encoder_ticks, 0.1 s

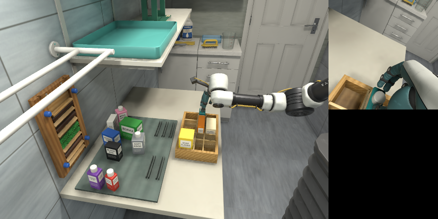R joints 5 38 92 -2 -91 102, 403 -567 114, 22 -5 -97, -16 -99 2, 30, tips 15 24 124, 24 69 125, 7 69 125, -10 41 66, -22 39 59. Torso joints 437. Base. Camera 518 379 696, 7 -84 -54, -100 -7 -2
2103,2483,3091,2030,1015,3213,30,15,24,124,24,69,125,7,69,125,-10,41,66,-22,39,59,437,0,0,2048

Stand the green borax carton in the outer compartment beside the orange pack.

2102,2490,3101,2037,1006,3214,30,15,24,124,24,69,125,7,70,125,-10,40,65,-22,39,59,437,0,0,2048
